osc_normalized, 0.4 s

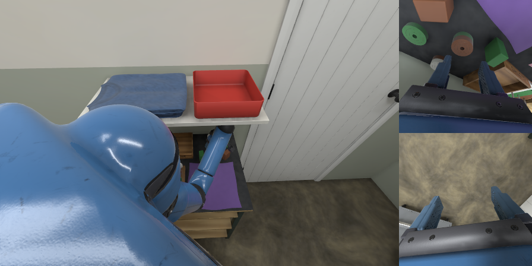R 516 -396 -7, 0 0 -100, 0 100 0, 94. L 494 473 87, 4 37 -93, -99 10 0, 53. Head 52 46. Camera 81 63 776, 43 55 -72, 78 -62 0

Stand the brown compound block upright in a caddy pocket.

[0.000, 0.000, 0.000, 0.000, 0.000, 0.000, -1.00, 0.252, -0.344, -0.022, 0.019, -0.001, 0.199, -0.14, 0.000, 0.000]
